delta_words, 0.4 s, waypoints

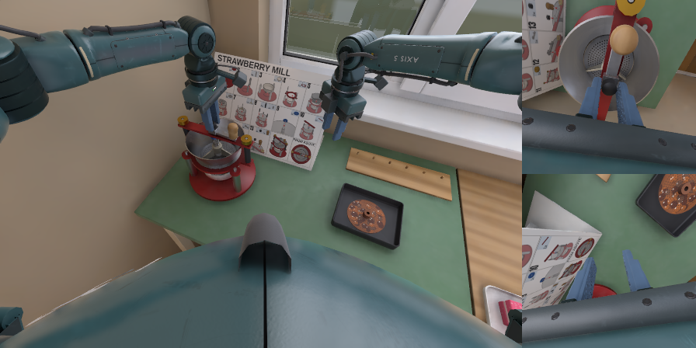R 192 420 471, 0 100 0, 40 0 -92, 38. L -129 398 475, -1 100 0, -39 -1 -92, 22. Base. Head 1 53. Camera 623, 0 79 61, 100 0 0

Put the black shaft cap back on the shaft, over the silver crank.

R right 0 L up 1 near 1 open 38 B500500500 E500500
